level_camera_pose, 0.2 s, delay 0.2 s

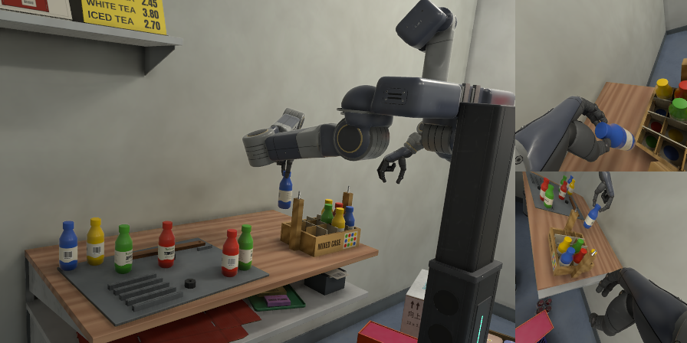R 559 315 1701, 0 100 0, -99 0 16, 38, tips 15 21 124, 24 73 125, 7 73 125, -9 40 66, -21 39 60. L 131 300 1589, 0 100 0, 9 0 -100, 23, tips 14 -27 124, 24 -66 125, 7 -64 125, -10 -43 56, -22 -42 51. Base. Camera 564, 1 19 98, 100 -8 0
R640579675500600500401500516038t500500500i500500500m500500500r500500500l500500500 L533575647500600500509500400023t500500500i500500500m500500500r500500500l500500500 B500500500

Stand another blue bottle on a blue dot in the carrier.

Ri500499500m500499500r500500499l500500499 L556578658500600500496500400008t502486496i499508498m500507498
